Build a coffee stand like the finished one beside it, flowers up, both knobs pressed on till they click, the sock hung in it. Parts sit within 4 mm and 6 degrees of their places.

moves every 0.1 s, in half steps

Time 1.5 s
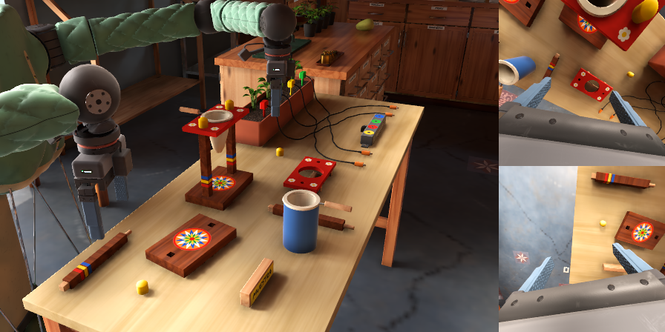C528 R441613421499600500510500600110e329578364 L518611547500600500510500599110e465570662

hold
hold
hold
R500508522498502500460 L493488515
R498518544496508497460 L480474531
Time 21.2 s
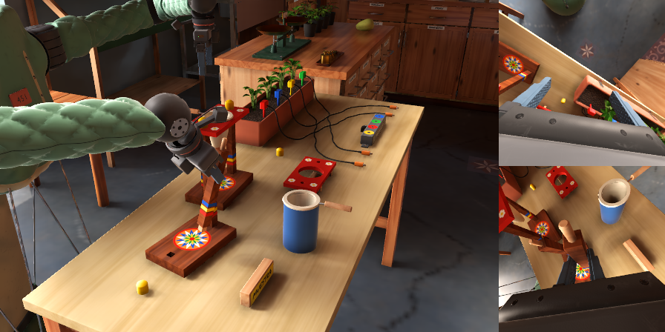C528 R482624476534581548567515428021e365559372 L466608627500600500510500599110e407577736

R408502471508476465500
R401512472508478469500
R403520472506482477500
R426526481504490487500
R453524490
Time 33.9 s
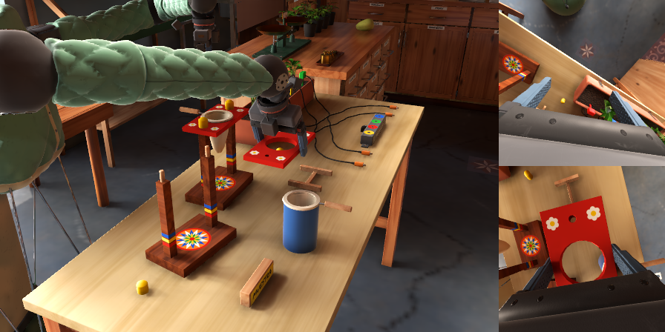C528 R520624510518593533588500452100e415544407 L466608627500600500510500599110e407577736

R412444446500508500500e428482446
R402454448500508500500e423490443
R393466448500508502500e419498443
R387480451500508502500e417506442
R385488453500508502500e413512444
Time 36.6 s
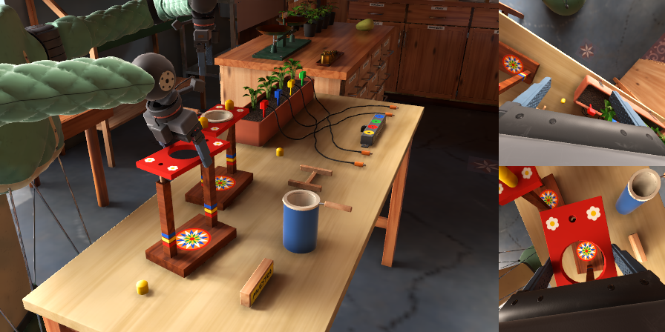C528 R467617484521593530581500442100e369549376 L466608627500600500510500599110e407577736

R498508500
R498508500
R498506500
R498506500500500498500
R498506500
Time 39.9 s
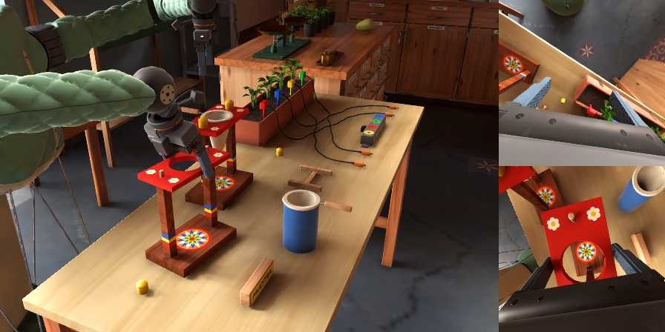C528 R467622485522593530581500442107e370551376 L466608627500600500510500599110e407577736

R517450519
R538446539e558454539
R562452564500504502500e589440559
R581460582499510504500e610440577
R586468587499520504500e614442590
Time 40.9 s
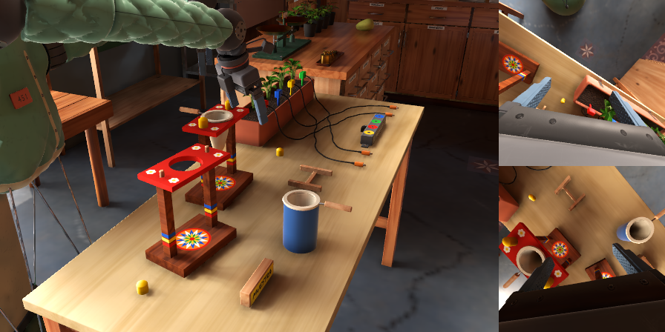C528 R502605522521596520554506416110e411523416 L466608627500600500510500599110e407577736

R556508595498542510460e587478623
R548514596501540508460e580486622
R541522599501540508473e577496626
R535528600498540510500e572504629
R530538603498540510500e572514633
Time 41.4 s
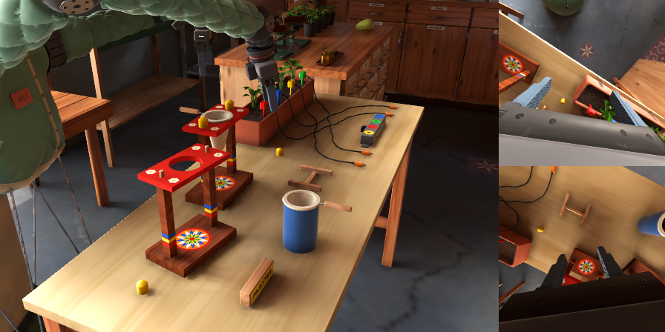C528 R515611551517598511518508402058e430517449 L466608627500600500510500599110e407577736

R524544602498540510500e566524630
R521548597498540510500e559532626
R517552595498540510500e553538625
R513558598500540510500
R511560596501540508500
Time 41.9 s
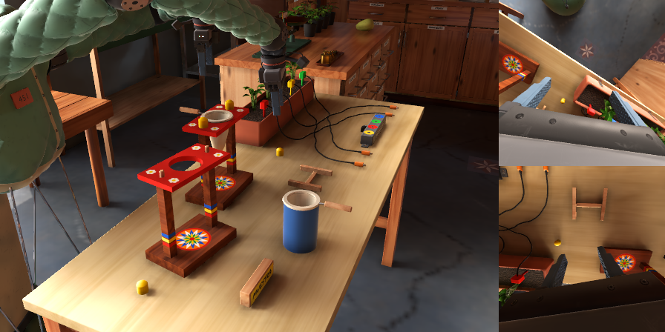C528 R522625579509599504478506403058e444523482 L466608627500600500510500599110e408577735

R508568591498540510500
R506570589498540510500
R505580582499536508500
R506586570499528506500e538608582
R503588551501518504500e534612557
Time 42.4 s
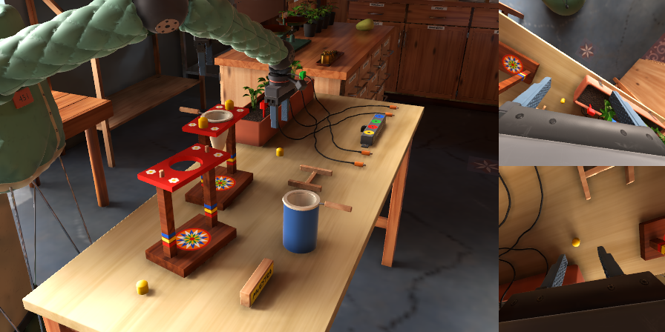C528 R524648603501600500446500416058e453541509 L466608627500600500510500599110e408576735

R503586529502510502500e528604538
R499566514e523594516
R497542504500502498500e517570509
R498518498
R496502499
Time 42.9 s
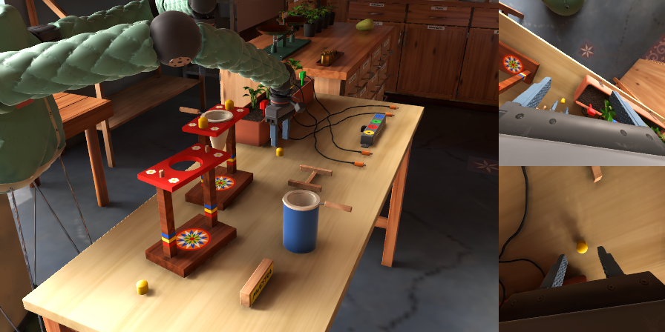C528 R525664607500600500442500419058e457557511 L466608627500600500510500599110e408576735

hold
hold
hold
hold
R499496496
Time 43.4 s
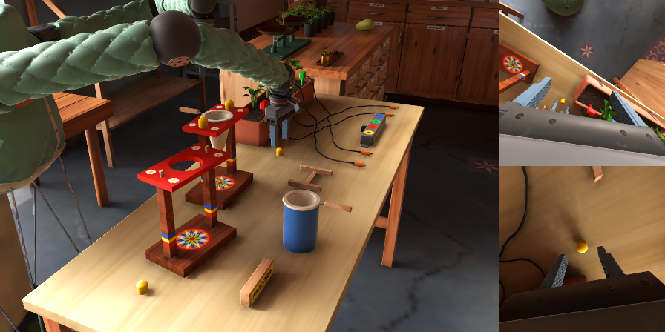C528 R524664607500600500442500419058e457557512 L466608627500600500510500599110e408576735

R499496496
hold
R498496498
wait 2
R498510498
R498524498
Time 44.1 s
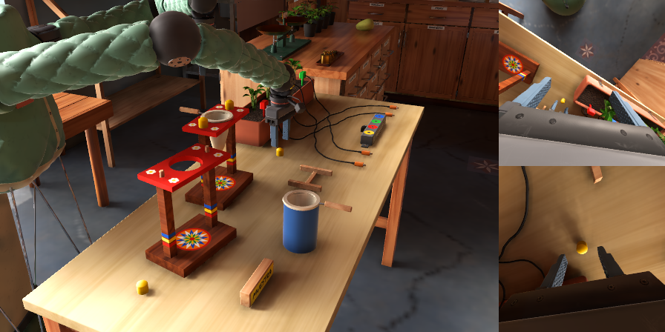C528 R525665607500600500442500419058e457557511 L466608627500600500510500599110e408576735

R496536499
R496540499
R498530498
R499518496
hold
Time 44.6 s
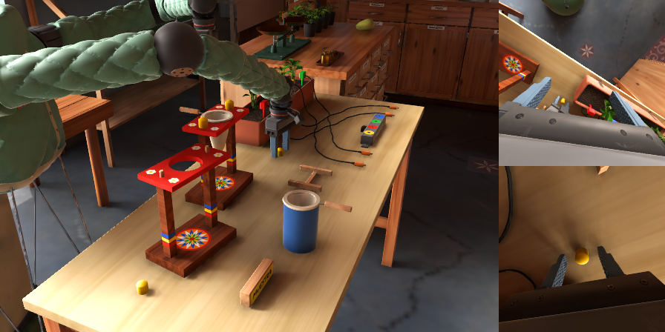C528 R525674607500600500442500419058e458563513 L466608627500600500510500599110e408576735

hold
R498496498500500500460
R498496500500500500460
R498496500500500500460
R498496498500500500465
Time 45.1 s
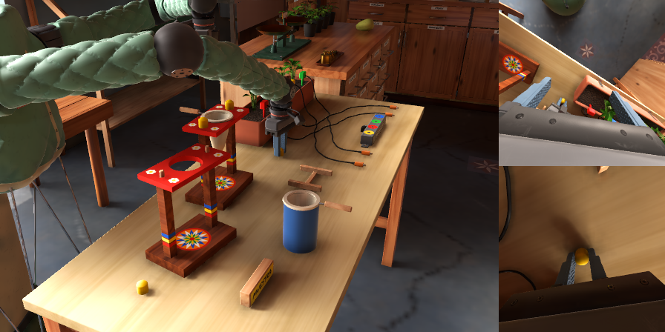C528 R525674607500600500442500419023e458563513 L466608627500600500510500599110e408576735

hold
hold
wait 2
R496480497
R497460493
R496432477500496500500
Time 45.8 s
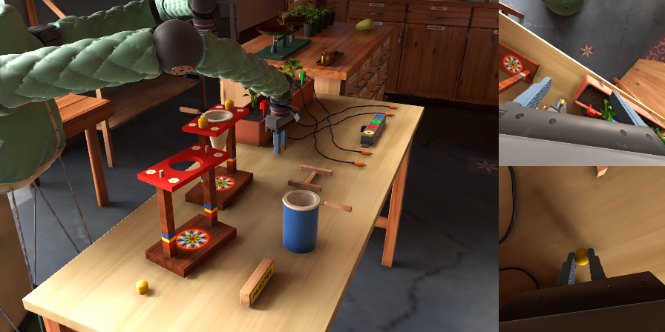C528 R525670606500600500442500419023e458561512 L466608627500600500510500599110e408576735

R491412460500490500500
R488400443500480500500
R488398431500472500500
R487400425500468500500
R488402421500466500500e482460430
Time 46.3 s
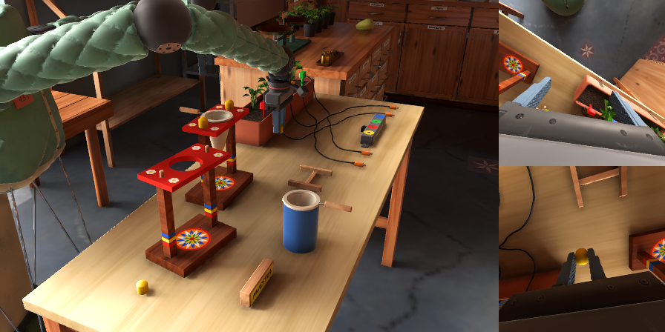C528 R522644591501600500460500408023e454543492 L466608627500600500510500599110e408576735

R484408420500466502500e481464434
R482408418500466502500
R479408413500464500500
R476414410500464500500
R472420408500466502500
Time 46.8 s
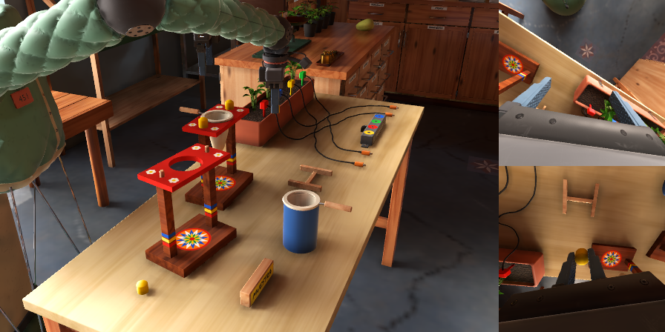C528 R518620568501600501492501400023e445531468 L466608627500600500510500599110e407576735

R466428408500466502500
R456436407500466500500e462484420
R448446405498466500500
R441454400498466500500
R437468401500468502500
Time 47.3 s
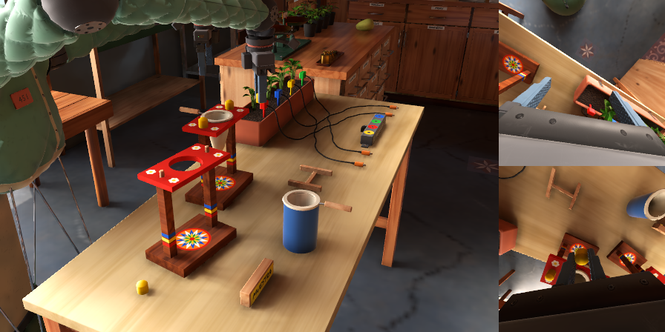C528 R506604542501600500525500403023e431524441 L466608627500600500510500599110e407577735

R431480396500472502500e446510405
R428490392500478502500e440510406
R428500393500488502500e437516409
R425510395e435524411
R427518399500500500500e434528417
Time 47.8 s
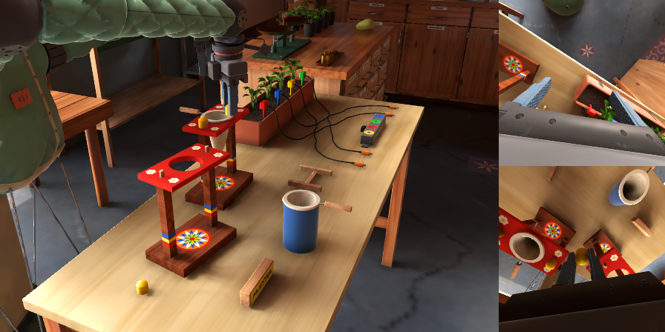C528 R487603513500600500541500409023e411527413 L466608627500600500510500599110e407577736

R433526407e437532424
R450530430e459530448
R469530458
R485526479
R494520491
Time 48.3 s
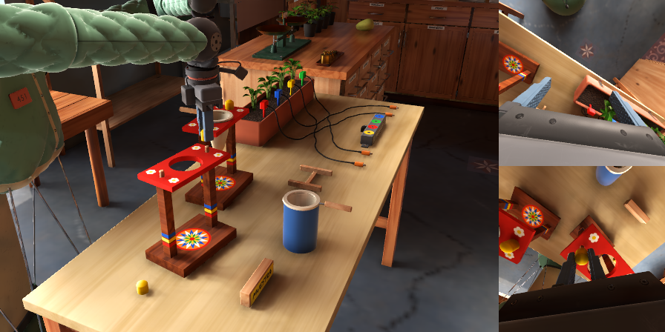C528 R476611497500600500541500409023e399533398 L466608627500600500510500599110e407577736

R496508499
R496502499
hold
hold
hold
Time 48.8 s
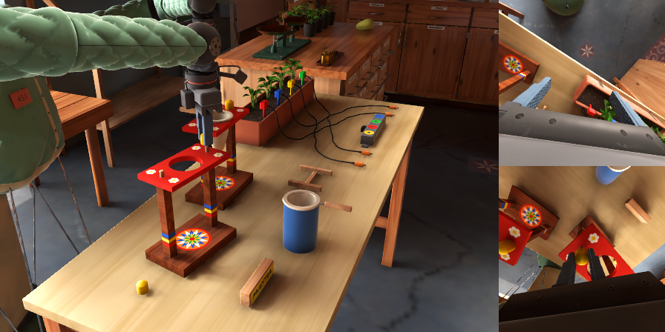C528 R475612496500600500541500409023e398534398 L466608627500600500510500599110e407577736

hold
R498498500
R498498502
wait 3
R498498498
R499500496
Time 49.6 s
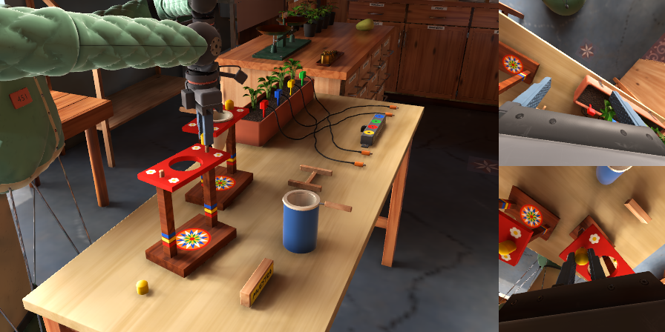C528 R475613497500600500541500409023e399534398 L466608627500600500510500599110e407577736

R499504496
R498506498
R496508499
R496508499
R498508498
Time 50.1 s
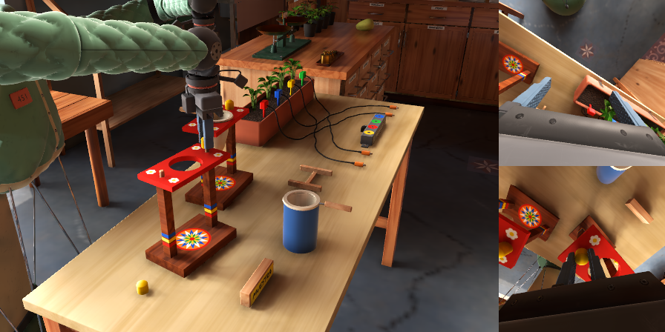C528 R476615497500600500541500409023e399535398 L466608627500600500510500599110e407577736

R498508498
R498510498
R496508497
R496508497
R498508498
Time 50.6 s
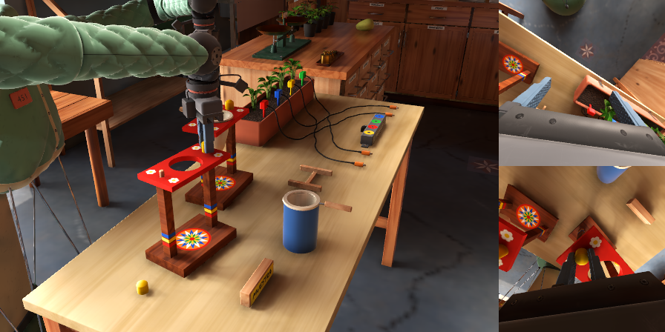C528 R476617497500600500541500409023e400536398 L466608627500600500510500599110e407577736

R498512498
R498518498
hold
R496508497
R496502497
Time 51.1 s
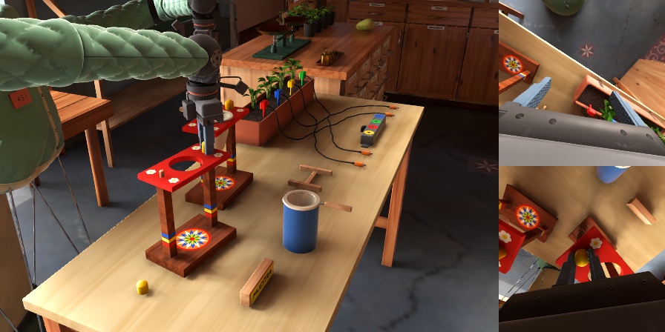C528 R476619497500600500541500409023e400537398 L466608627500600500510500599110e407577736

hold
hold
R496500499
R496498497500500500525
hold
hold
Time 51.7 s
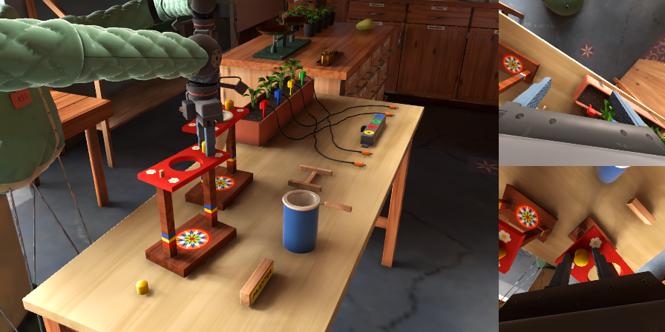C528 R476619497500600500541500409048e400537398 L466608627500600500510500599110e407577736

hold
hold
hold
R498478500e506490511
R496454497e498480510
R496426489e487478502
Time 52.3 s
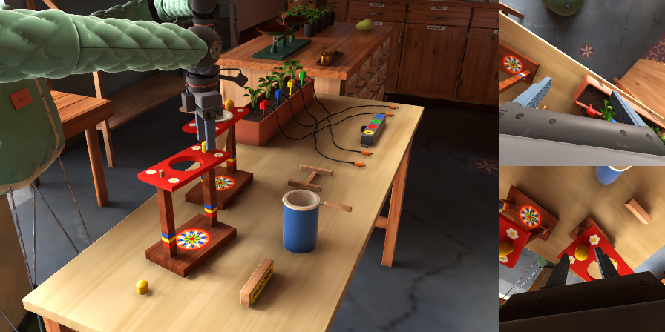C528 R476612496500600500541500409048e399534398 L466608627500600500510500599110e407577736

R492412476e478480496
R488420455
R482440432
R478464407
R476488394e439532453
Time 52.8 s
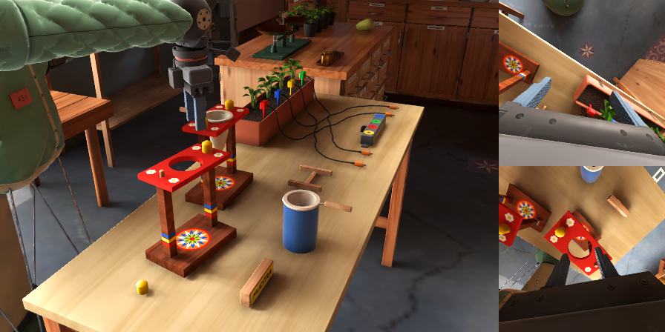C528 R472596479500600501541500409048e385534389 L466608627500600500510500599110e407577736

R474512388e436540452
R469528389e437552452
R469542393e439558454
R468552397498500500510e438560458
R467560401e440562463
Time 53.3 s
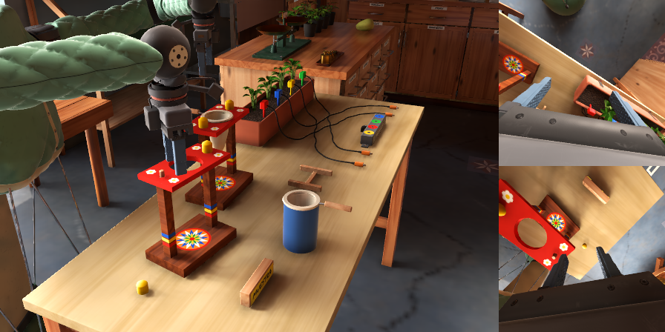C528 R464607449500600500541500409058e364549375 L466608627500600500510500599110e407577736

R466566405e443564467
R466570408e442562471
R465574410e441562475
R466576417e447560480
R466582421e450556485
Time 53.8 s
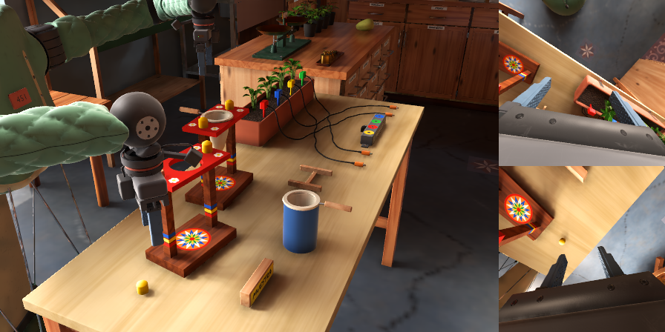C528 R455628424500600500541500409058e345567366 L466608627500600500510500599110e407577736

R464584428e455550490
R463584445
R464578473
R466570506e489532496
R475550546e516516501
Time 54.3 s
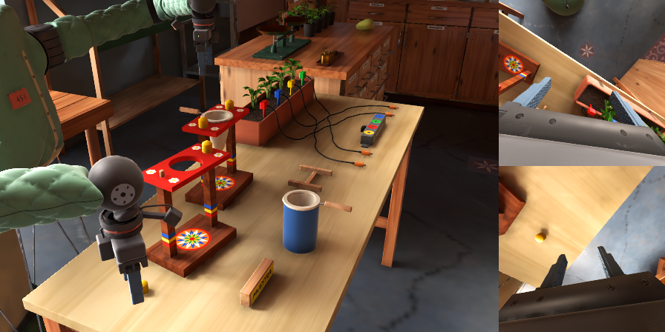C528 R447650417500600500541500409058e332580364 L466607626500600500510500599110e407577736

R480540580
R484530601
R486528609
R487530593
R490528565
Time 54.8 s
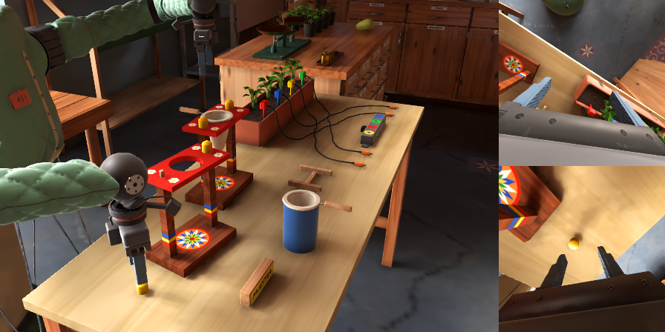C528 R443659440500600500541499409058e344579365 L466608627500600500510500599110e407577735

R494524533
R496520511
R498510502
hold
hold
hold
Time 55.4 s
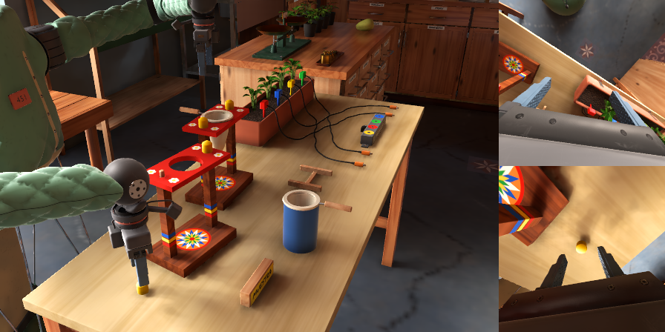C528 R443664444500600500541500409058e348579366 L466608627500600500510500599110e407577736

hold
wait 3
R498510502
R498526502
R498536502
R500538502
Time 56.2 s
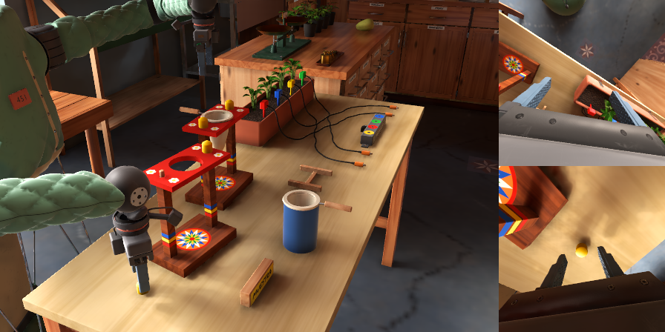C528 R443669444500600500541500409058e349580366 L466608627500600500510500599110e407577736

R498530502
R498518502
R498508500
hold
hold
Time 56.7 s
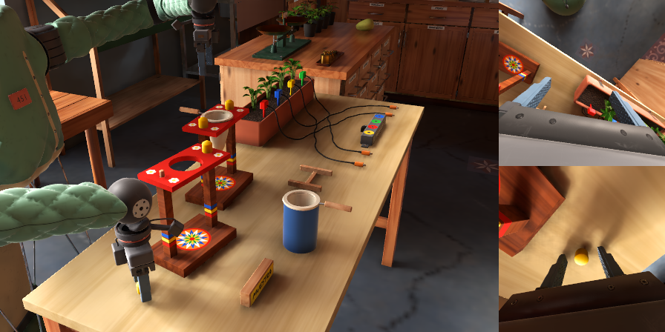C528 R443674444500600500541500409058e351581366 L466608627500600500510500599110e407577736

R498496502500500500460
R498496502500500500460
R498496502500500500460
R498498502500500500467
hold
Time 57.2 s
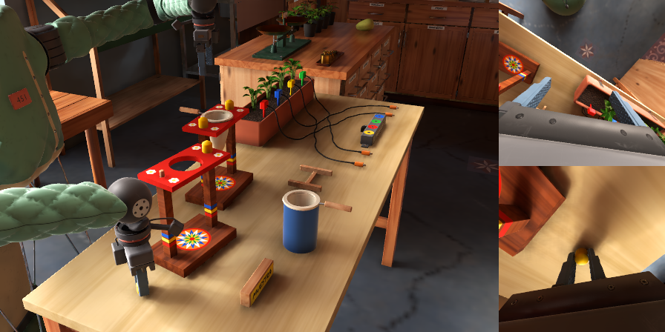C528 R443674445500600500541500409023e351581366 L466608627500600500510500599110e407577736

hold
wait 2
R498482500
R499464496
R501436484
R503412472e478486498
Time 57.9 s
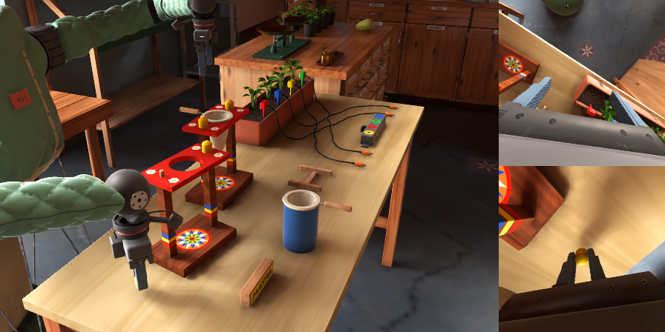C528 R443667443500600500541500409022e347580366 L466608627500600500510500599110e407577736

R503396470e476482498
R506388477e486482499
R507384495e506480503
R510378514e523466506
R512384533e541460509
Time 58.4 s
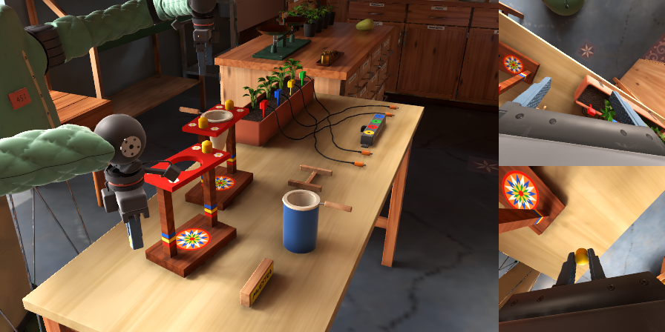C528 R445637439500600500541500409022e342575365 L466608627500600500510500599110e407577736

R517390550e556450514
R522404569e574444519
R526418580e586438528
R527438588e590438532
R527452588e589444536
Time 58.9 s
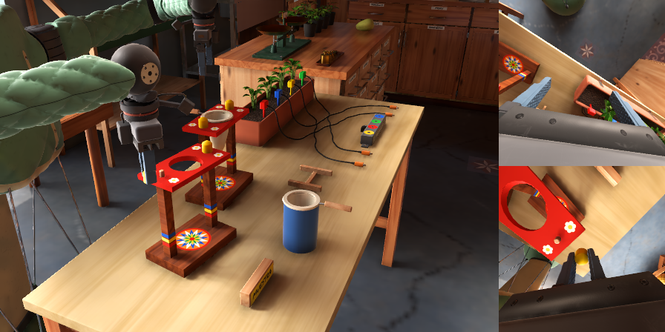C528 R452612458500600500541500409022e360560371 L466608627500600500510500599110e407577735

R519478564e566462528
R508500534
R500512510
R498514500
hold
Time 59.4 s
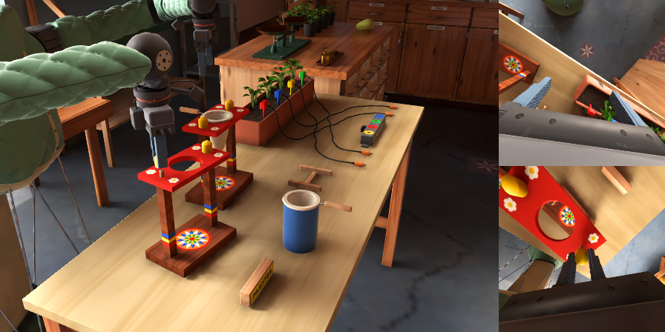C528 R455612467500600500541500409022e369556374 L466608627500600500510500599110e407577736

R498502500
hold
hold
hold
hold
R496500499
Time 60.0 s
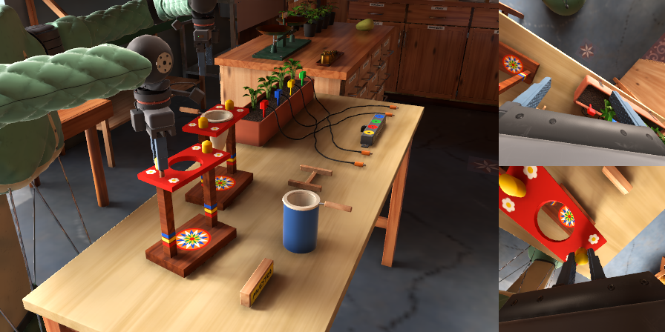C528 R455613467500600500541500409022e369556374 L466608627500600500510500599110e407577736

R496504499
R498508500
R498508500
R498508500
R498508500
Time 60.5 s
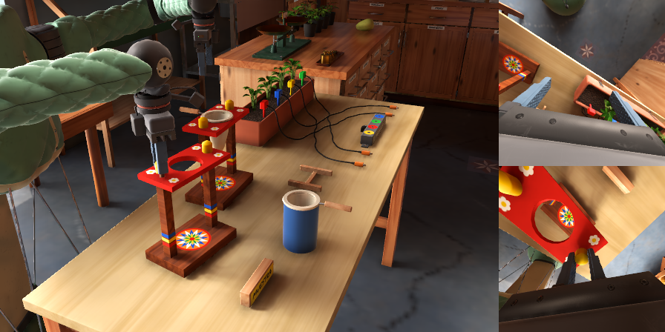C528 R455615467500600500541500409022e369557374 L466608627500600500510500599110e407577736

R498508502
R498508502
R498508500
R498508500
R496510499
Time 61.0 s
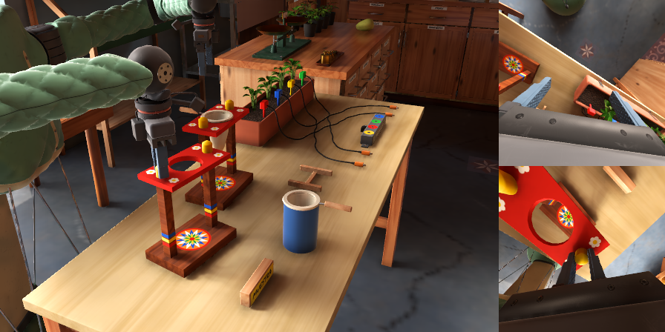C528 R455617467500600500541500409022e369558374 L466608627500600500510500599110e407577736

R496514499
R498516500
R500510500
R498502500
hold
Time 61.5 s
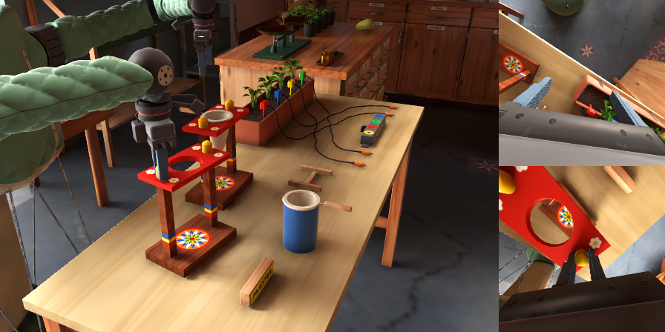C528 R455618467500600500541500409022e369558374 L466608627500600500510500599110e407577736

hold
hold
R498498500
R498496500500500500526
hold
hold
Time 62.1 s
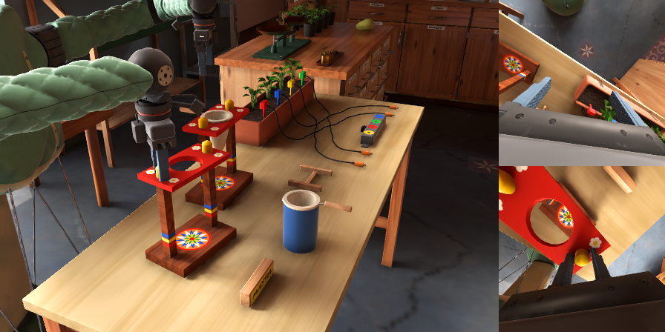C528 R455618467500600500541500409043e369558374 L466608627500600500510500599110e407577736

hold
hold
hold
R498480500
R502462500
R524462502500502500500e526476515
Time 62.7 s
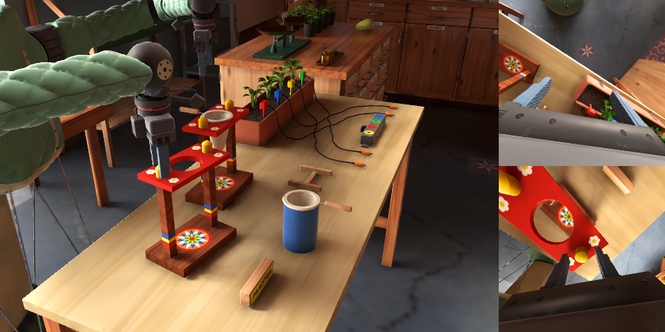C528 R455614467500600500541500409048e369557374 L466608627500600500510500599110e407577736

R550474505500506500500e546472525
R584492507500516500500e571476535
R612506510500526500494e591480545
R622514510500532500500e598482552
R618516509500538500500e594484555
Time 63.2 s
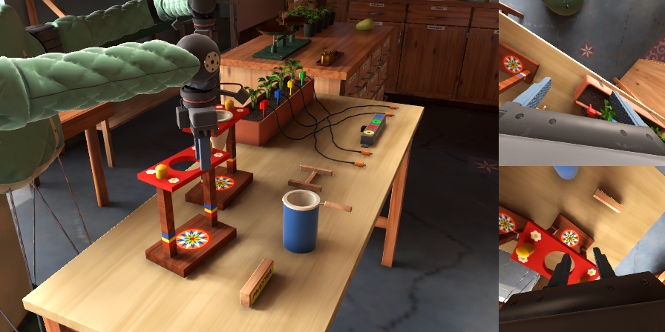C528 R476613469499600500527500404042e387551384 L466608627500600500510500599110e407577736

R616518509500540498500
R618516509500540498500
R621518508500540498500e595500568
R621520508498540498500
R616524509498538498500
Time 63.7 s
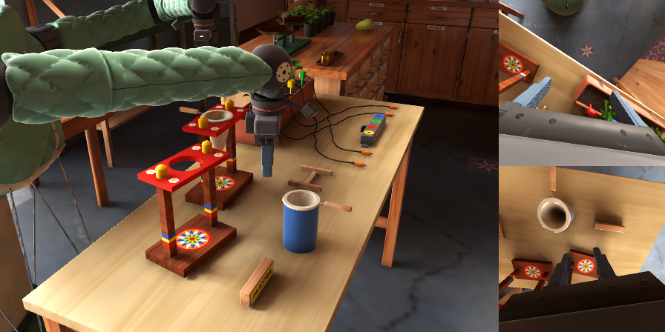C528 R509618472499600501490500401042e409549400 L466608627500600500510500599110e407577736

R616532511500538498500
R614540512500538498500e593526584
R608544511498534498500
R586544509498522498500
R554546506500510498500
